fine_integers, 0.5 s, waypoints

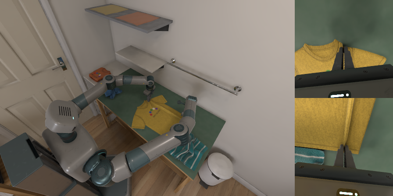R 791 -319 15, 0 0 -100, 100 7 0, 4. L 762 67 15, 0 3 -100, 100 7 0, 4. Base. Camera 75 -496 995, 52 44 -73, 66 -75 2
79098,-31924,1496,21438,22940,69,411,76191,6708,1488,-21275,-22821,-385,427,0,0,0

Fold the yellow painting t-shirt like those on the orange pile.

78234,-31940,3410,21443,22951,60,575,75320,6732,3341,-21248,-22842,-419,606,-18,3,-3
